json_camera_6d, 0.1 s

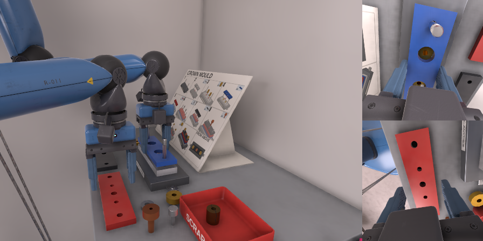R -148 128 489, -2 97 26, 91 -8 40, 68. L -74 74 639, -3 97 26, -92 8 -39, 54. Base. Camera 1159, 3 -97 -26
{"right": {"position": [-0.148, 0.128, 0.489], "rotation": [-0.404, -0.243, 0.882, 0.915, -0.082, 0.396], "gripper": 0.068}, "left": {"position": [-0.074, 0.074, 0.639], "rotation": [0.400, 0.248, -0.882, -0.916, 0.079, -0.393], "gripper": 0.054}, "base": [0.000, 0.000, 0.000]}

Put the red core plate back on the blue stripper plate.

{"right": {"position": [-0.148, 0.128, 0.489], "rotation": [-0.404, -0.244, 0.882, 0.915, -0.083, 0.396], "gripper": 0.068}, "left": {"position": [-0.071, 0.074, 0.635], "rotation": [0.400, 0.248, -0.882, -0.916, 0.078, -0.394], "gripper": 0.040}, "base": [0.000, 0.000, 0.000]}
